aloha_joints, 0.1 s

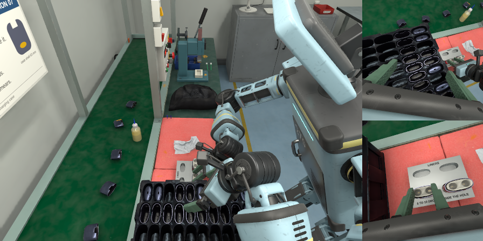R joints 78 23 -85 115 22 -94 -93, 463 -45 74, 58 0 -82, 0 -100 0, 38. L joints 87 52 -43 133 72 -93 -141, 457 190 319, 50 -29 -82, -50 -86 0, 110. Torso joints 438. Base. Camera 482 557 864, 5 -77 -64, -100 -5 -2
[1.525, 0.907, -0.754, 2.323, 1.252, -1.623, -2.459, 1.00, 1.360, 0.393, -1.476, 2.011, 0.381, -1.646, -1.630, 0.34, 0.438, 0.000, 0.000, 0.000]

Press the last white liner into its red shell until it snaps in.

[1.526, 0.906, -0.755, 2.318, 1.252, -1.623, -2.462, 1.00, 1.346, 0.392, -1.488, 1.985, 0.369, -1.619, -1.631, 0.34, 0.438, 0.000, 0.000, 0.000]
